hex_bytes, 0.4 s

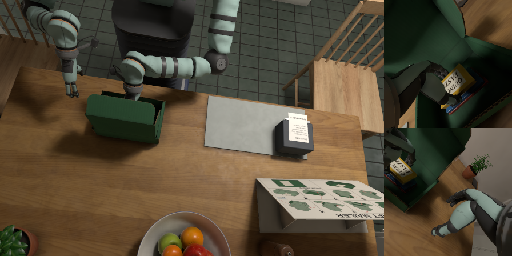R -286 842 452, 2 100 8, -13 8 -99, 68, tips 13 -1 104, 18 80 106, 3 79 105. L -116 915 380, 0 100 1, 12 -1 99, 53, tips 13 -7 104, 18 -72 105, 3 -73 105. Base. Camera 977, 12 93 34, 99 -12 0

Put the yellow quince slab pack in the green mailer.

8067FF7FF80080080027B8008008008008008008008008007FE7F68DC8008008008887FD7DB7FC80581B80280C806801800800800
